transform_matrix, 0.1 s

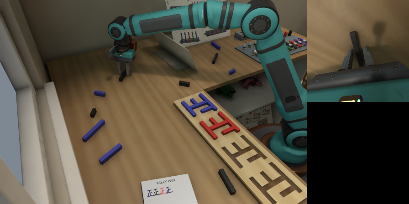R 835 387 23, 0 0 -100, 91 42 0, 30. Base. Camera 92 987 644, 51 -56 -66, -74 -67 -1
matrix: -0.425 0.905 0.000 0.835 0.905 0.425 0.002 0.387 0.002 0.001 -1.000 0.023; gripper: 0.030
base: 0.000 0.000 0.000

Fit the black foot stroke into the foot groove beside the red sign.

matrix: -0.425 0.905 -0.001 0.835 0.905 0.425 0.002 0.387 0.002 0.000 -1.000 0.023; gripper: 0.000
